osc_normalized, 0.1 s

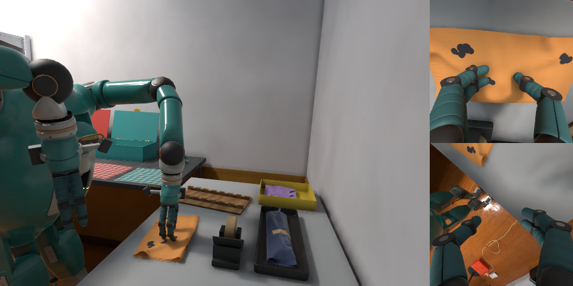R 360 -340 201, -1 21 -98, 64 -75 -16, 70, tips 0 -44 145, 12 43 146, -12 43 147. L 457 -38 18, 0 -1 -100, -6 100 -1, 42, tips 0 30 146, 12 -29 147, -12 -29 147. Base. Camera 694 -787 420, -15 97 -17, 99 16 5

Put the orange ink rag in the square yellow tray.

[0.000, 0.000, 0.000, 0.000, 0.000, 0.000, -0.11, 0.000, 0.000, 0.000, 0.000, 0.000, 0.000, 0.000, 0.000, 0.000, 0.001, 0.000, -0.008, 0.000, 0.000, 0.000, 0.34, 0.000, 0.000, 0.000, 0.000, 0.000, 0.000, 0.000, 0.000, 0.000, 0.000, 0.000, 0.000]
